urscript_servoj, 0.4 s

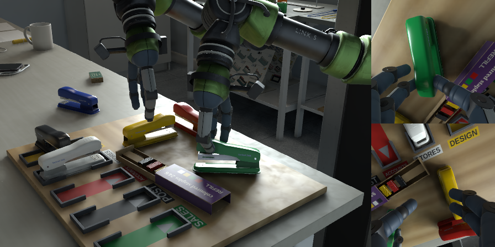R joints -1 2 115 38 -100 122, 477 -146 857, -1 0 -100, -31 -95 0, 47, tips 0 -33 146, 12 31 147, -12 31 147. L joints -40 3 108 -35 -96 -115, 431 -1 817, -4 -5 -100, 84 54 -6, 24, tips 0 8 141, 12 -41 147, -12 -26 151. Torso joints 588. Camera 873 525 1160, -54 -74 -40, -80 59 -1
servoj([-0.0232, 0.0413, 2.0084, 0.6595, -1.7382, 2.1327]) # right
rq_move(160) # right
set_thumb([0.000, -0.033, 0.146]) # right
set_index([0.012, 0.031, 0.147]) # right
set_middle([-0.012, 0.031, 0.147]) # right
servoj([-0.6948, 0.0502, 1.8865, -0.6042, -1.6821, -2.0156]) # left
rq_move(207) # left
set_thumb([0.000, 0.008, 0.141]) # left
set_index([0.012, -0.041, 0.147]) # left
set_middle([-0.012, -0.026, 0.151]) # left
set_torso([0.588])

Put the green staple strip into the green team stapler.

servoj([-0.0236, 0.0407, 2.0070, 0.6592, -1.7359, 2.1323]) # right
set_middle([-0.012, 0.031, 0.146]) # right
servoj([-0.6935, 0.0616, 1.8413, -0.6027, -1.6726, -2.0100]) # left
rq_move(237) # left
set_thumb([0.000, -0.004, 0.136]) # left
set_middle([-0.012, -0.001, 0.142]) # left
